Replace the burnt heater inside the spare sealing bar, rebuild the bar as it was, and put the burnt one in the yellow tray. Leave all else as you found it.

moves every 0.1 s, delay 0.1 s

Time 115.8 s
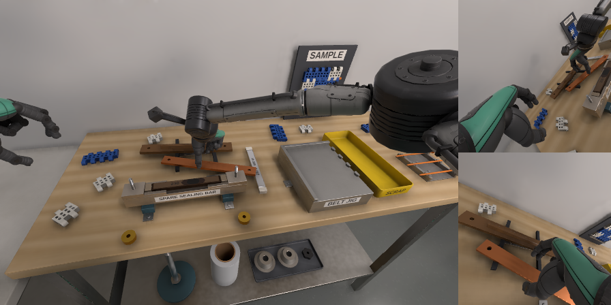C539 R485599369492600502516500599054t515512625i524581625m506581626r490540566l478539560e559527309 L411564330511594532470534411050t515486624i524421625m506420626r490460566l479461559e374532212 E488531

R501509500t500506500i500495500m500495500
R502513500m500494500
R501513500t500505500i500495500m500494500
R501512500t500504500i500495500m500494500
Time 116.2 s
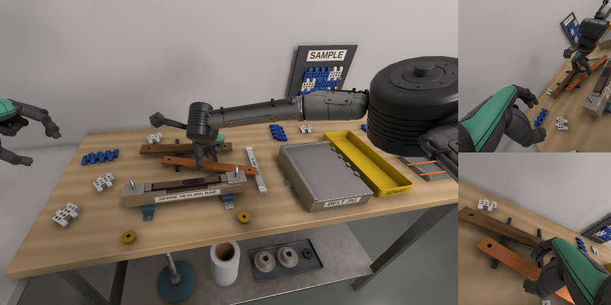C539 R485603369492600502516500599045t515517625i524576625m506576626r490540566l478539560e559528309 L411564330511594532470534411050t515486624i524421625m506420626r490460566l479461559e374532212 E488531

R500509500t500504500i500495500m500494500
R500504500t500504500i500495500m500494500
Rt500504500i500495500m500494500
Rt500505500i500495500m500494500
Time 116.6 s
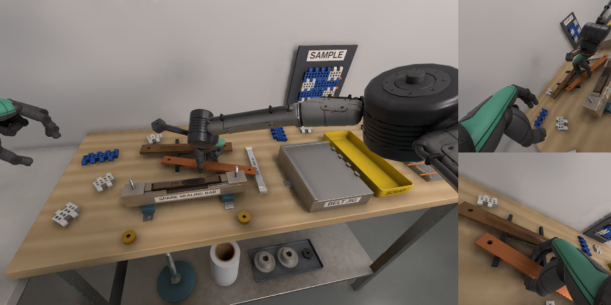C539 R485606370492600502516500599034t515521625i524571625m506569626r490540566l478539560e558531309 L411564330511594532470534411050t515486624i524421625m506420626r490460566l479461559e374532212 E488531

Rt500505500i500495500m500499499
R500500499t500502500i500499500
Rt501514496i499493498m499491496r500500499l501501499
Rt503528490i498486495m499483494r500500497l501501497
Rt504538484i497480493m499478491
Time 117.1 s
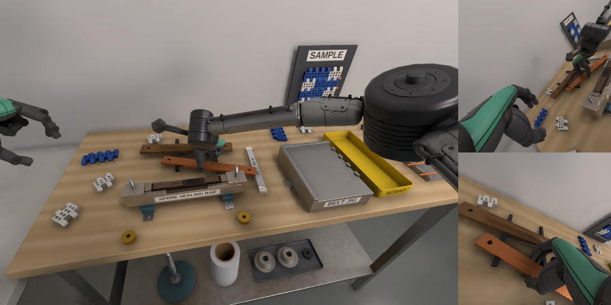C539 R485606370492600502516500599028t515525624i524568625m506568625r490540565l479539559e558531309 L411564330511594532470534411050t515486624i524421625m506420626r490460566l479461559e374532212 E488531

Rr500500497
Rr500500497l501500498
R500495500l501501498
R500489500t504537484r500500497l500500498
R500483500r500501497l500500498
